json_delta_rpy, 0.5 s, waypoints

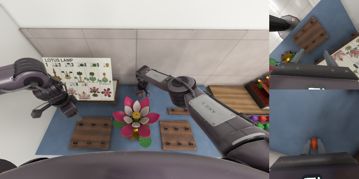R 602 -45 8, 9 5 -99, -49 87 0, 21. L 345 299 232, 0 0 -100, 73 68 0, 70. Base. Head 0 54. Camera 129 2 739, 58 0 -81, 0 -100 0

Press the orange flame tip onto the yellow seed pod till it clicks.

{"right": {"position": {"x": -0.4, "y": 0.1, "z": 11.8}, "rotation": {"roll": 0.0, "pitch": 0.1, "yaw": 0.0}, "grip": 0.00}, "left": {"position": {"x": -0.1, "y": 0.1, "z": 0.0}}, "base": {"forward": 0.1, "left": 0.0, "turn_left": 0.0}, "head": {"pan": 0.1, "tilt": 0.0}}
